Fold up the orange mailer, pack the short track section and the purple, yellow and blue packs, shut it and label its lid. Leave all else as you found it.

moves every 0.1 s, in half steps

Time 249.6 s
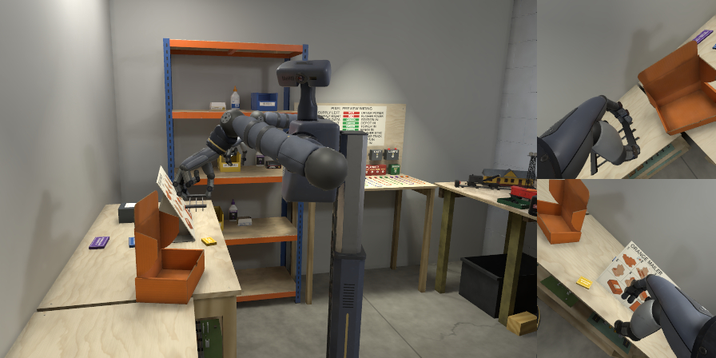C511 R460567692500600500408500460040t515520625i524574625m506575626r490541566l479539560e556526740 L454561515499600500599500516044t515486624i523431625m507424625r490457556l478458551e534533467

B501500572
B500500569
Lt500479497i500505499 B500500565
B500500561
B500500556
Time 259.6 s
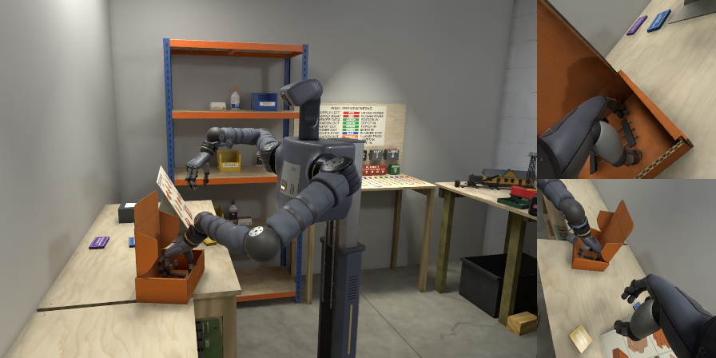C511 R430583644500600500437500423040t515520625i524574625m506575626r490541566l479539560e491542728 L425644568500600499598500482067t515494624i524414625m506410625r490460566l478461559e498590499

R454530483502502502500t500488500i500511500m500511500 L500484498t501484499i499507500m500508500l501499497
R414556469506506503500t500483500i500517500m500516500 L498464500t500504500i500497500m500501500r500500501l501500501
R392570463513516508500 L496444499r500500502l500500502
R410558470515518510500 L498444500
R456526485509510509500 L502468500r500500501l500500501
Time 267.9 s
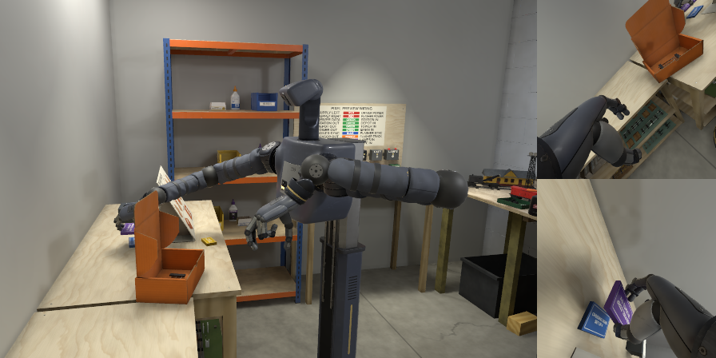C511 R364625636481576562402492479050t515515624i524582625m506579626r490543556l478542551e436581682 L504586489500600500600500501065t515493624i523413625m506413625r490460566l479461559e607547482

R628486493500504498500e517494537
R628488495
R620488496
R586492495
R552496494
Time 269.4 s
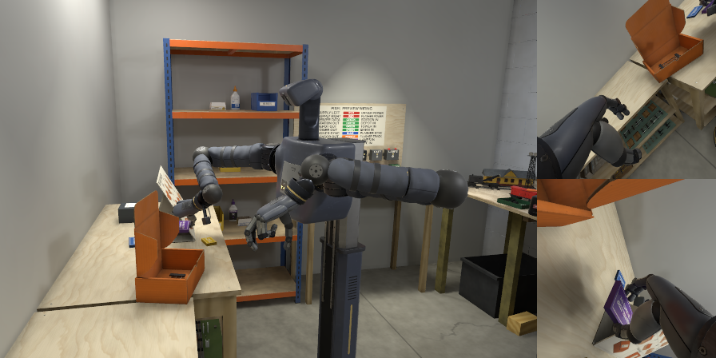C511 R416620627482576562402492481050t515515624i524582625m506579626r490543556l478542551e428558675 L504586489500600500600500501065t515493624i523413625m506413625r490460566l479461559e607547482

R552494453e472434394
R569492420e475436344
R574486398e490444327
R572484388500502500500e510456330
R560484384t502518497e531448337
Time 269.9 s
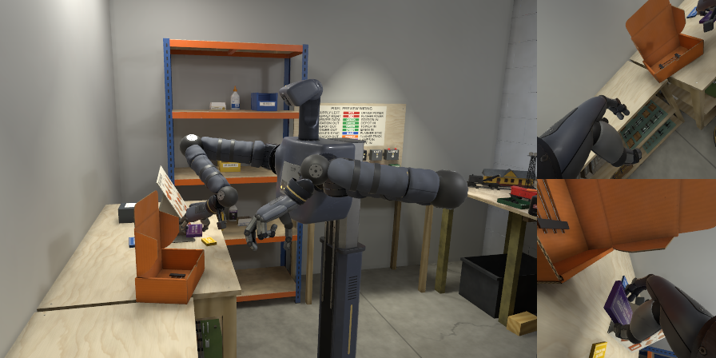C511 R434617606482576562402492482050t515515624i524582625m506579626r490543556l478542551e425542637 L504586488500600500600500501065t515493624i523413625m506413625r490460566l479461559e607547482

R549482380e549442352
R529484377e553460379
R510488372e545490408
R485492372e524540437
R464500379e508578459
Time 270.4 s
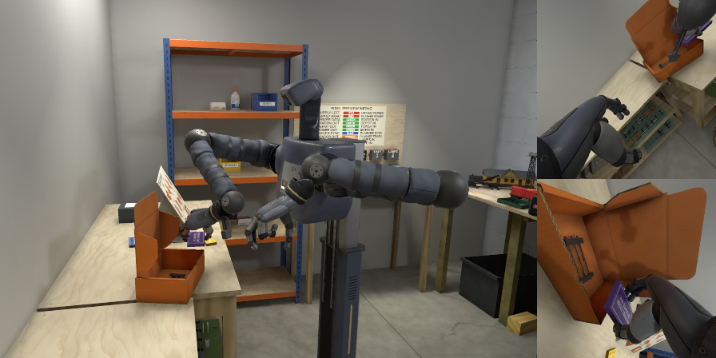C511 R439613572483576563402493483050t515515624i524582625m506579626r490543556l478542551e436538606 L504586489500600500600500501065t515493624i523413625m506413625r490460566l479461559e607547482

R435518407e499588482
R410536438498500500500e492588497
R426532470t502519497i499488499e493566509
R466516495i498484499
R491502503
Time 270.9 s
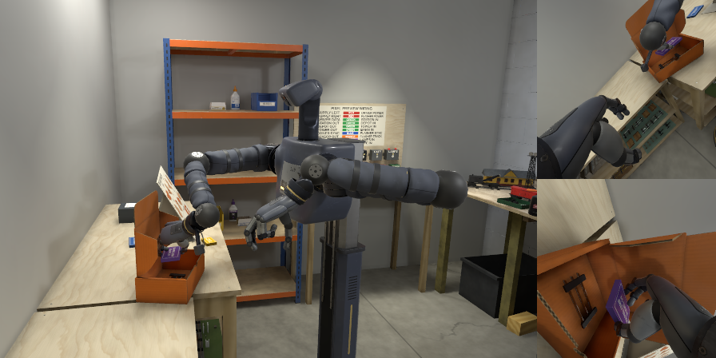C511 R424619556485576563402494483043t515518624i525585625m506567623r490543556l478542551e436555604 L504586489500600500600500501065t515493624i523413625m506413625r490460566l479461559e607548482

R500500502
hold
R500526502e500528502
R499560504e503564505 Le500494502
R499580504e507584507
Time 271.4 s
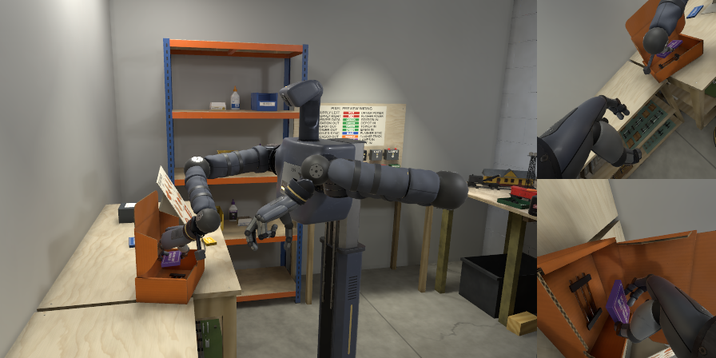C511 R424625557484577562402493483043t515518624i524585626m506567623r490543556l478542551e436562604 L504586489500600500600500501065t515493624i523413625m506413625r490460566l479461559e607547482

R499584504500500502500e513584506
R501566504e516572502
R502540502e512546502
R500522502e506524503
R500512500500500500500t503515497i498485498m500499500e506520503
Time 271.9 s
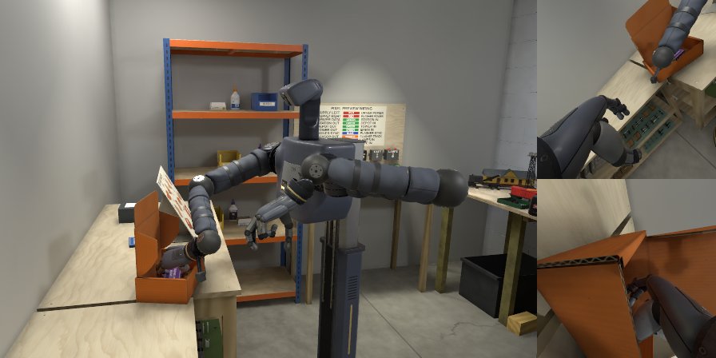C511 R424640557483576562402492483043t514518624i523585625m506567623r490543556l478542551e439578605 L504586489500600500600500501065t515493624i523413625m506413625r490460566l479461559e607547483

Rt502507499i500493500
Rt501500500i501500500m500501500 L498500500
Rt501498500i501502500m500502500
Rt501498500i501503500m500504500
Rt501497500i501504500m500506501
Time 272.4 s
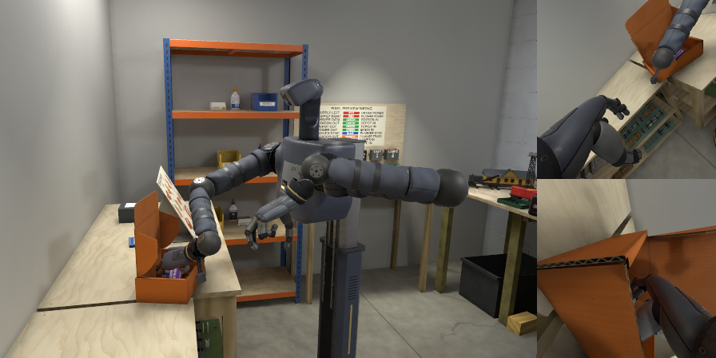C511 R424640557483576563402492483047t514515624i524587625m505567622r490543556l478542551e440579606 L504586489500600500600500501065t515493624i523413625m506413625r490460566l479461559e607547483

Rt501489500i500509500m501520503r500499502l500499501
Rt501490500m501524503r500498506l501498505
Ri499506500m502525502r500498504l500499504
Rt500498500i500501500m501516500r500498507l500499503
Ri500497500m500502500l500500502
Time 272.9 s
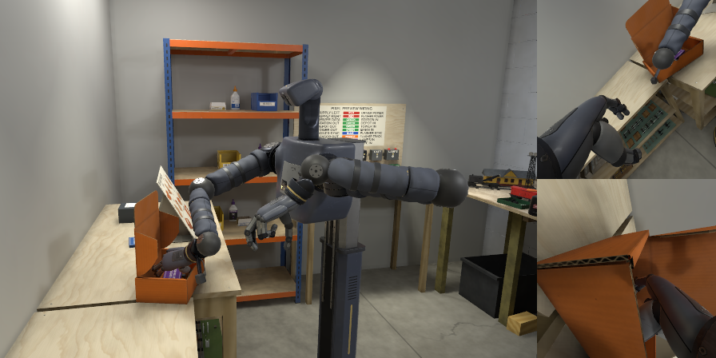C511 R424641557483576563402492483076t515505624i524596625m507596625r490541561l478540555e440579606 L504586489500600500600500501065t515493624i523413625m506413625r490460566l479461559e607547483

Ri500494500m500494501r500499505
Ri500493500m500492501r500500502
Rl500500502
Rm500498500r500500501
hold
Rl501500501
Rl501500501
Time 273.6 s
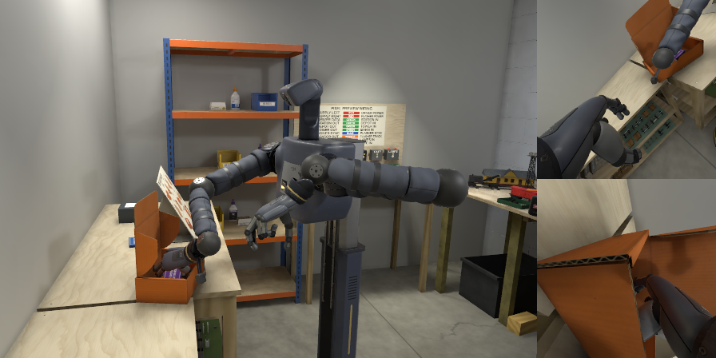C511 R424641557483576563402492483068t515505624i524588625m507589625r490540566l478540558e439579606 L504586489500600500600500501065t515493624i523413625m506413625r490460566l479461559e607547483

R500502500
Rl500500501
hold
hold
R500482502
R500462502e488470502
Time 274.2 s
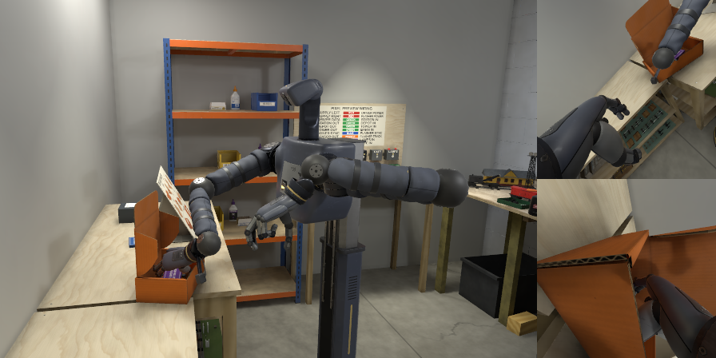C511 R424640557483576563402492483068t515505624i524588625m507589625r490540566l478540559e439579606 L504586489500600500600500501065t515493624i523413625m506413625r490460566l479461559e607547483

R498444500e484444496
R500434500e485428492
R500428500e486422496
R508428501t500499500i500501500m500501500e493420493
R542434515e500406488 Le498500500
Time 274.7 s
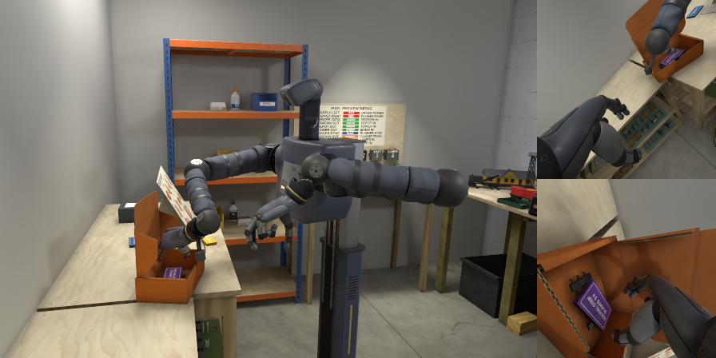C511 R424622557483576562402492483068t515505624i524588625m507589625r490540566l478540559e435560605 L504586489500600500600500501065t515493624i523413625m506413625r490460566l479461559e607546483

R576444534500500500500e506402489
R576464570500498500500t500499500e498414512
R557484602500496500500e493414531
R532500620498496498500e496410540
R511506625e488432555
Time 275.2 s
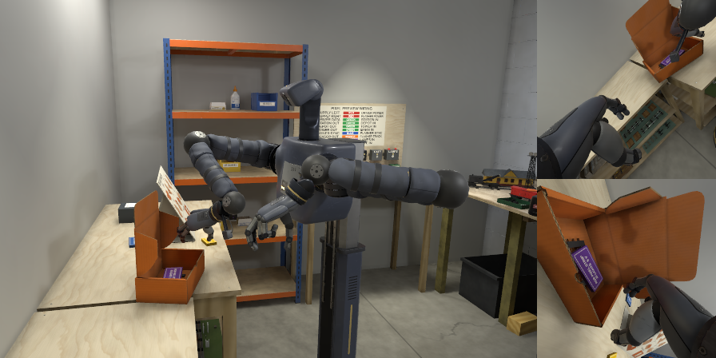C511 R440614578480577561402491480070t515504624i524589625m507590625r490540566l478540559e435535609 L504586489500600500600500501065t515493624i523413625m506413625r490460566l479461559e607547483

R491512624500498498500e474466575
R472518619500496498500e468486592
R456518615498494498500e472486603
R445516611498494498500e476494620
R435512607498496498500e483496635
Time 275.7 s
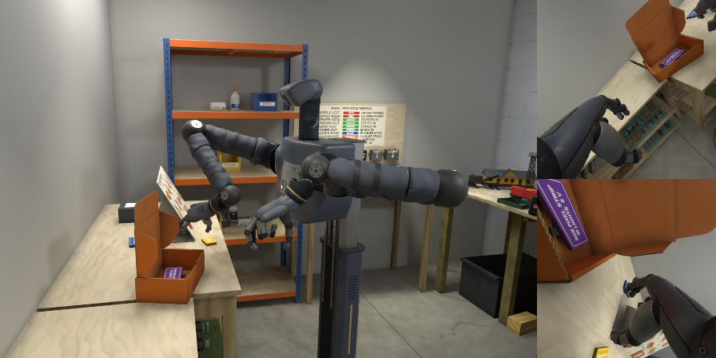C511 R431618610479578559403493475070t515504624i524589625m507590625r490540566l478540559e428529636 L504586489500600500600500501065t515493624i523413625m506413625r490460566l479461559e607547483

R428510600498496500500e493502649
R419510591498494500500e507528667
R409512579498494500500e521556677
R397514563498494502500e532564651
R386514545498494502500e534564610
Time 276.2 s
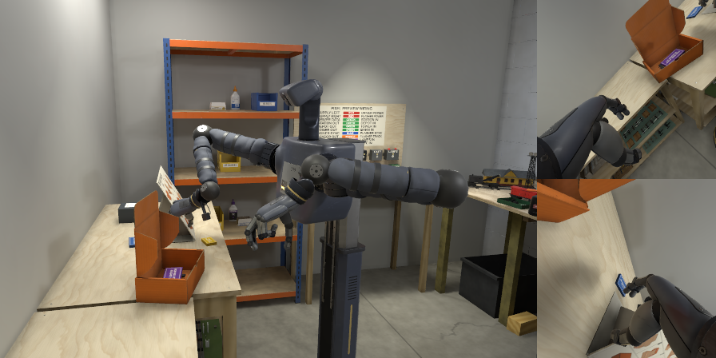C511 R408622633477580556405493471070t515504624i524589625m507590625r490540566l478540559e431538679 L504586489500600500600500501065t515493624i523413625m506413625r490460566l479461559e607547483

R380516528500494500500e527562577
R378518518500494500500e517564545
R378520520498494502500e509548522
R378524528496494501500
R387530539
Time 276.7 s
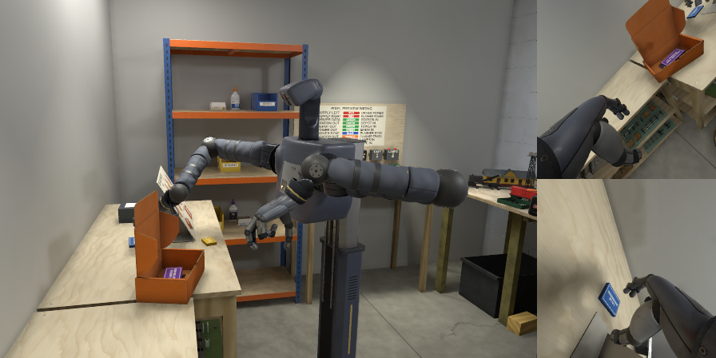C511 R375627641475580554406494467070t515504624i524589625m507590625r490540566l478540559e435551690 L504586489500600500600500501065t515493624i523413625m506413625r490460566l479461559e607547483

R400532545
R439520529498498502500
hold
R499500496
hold
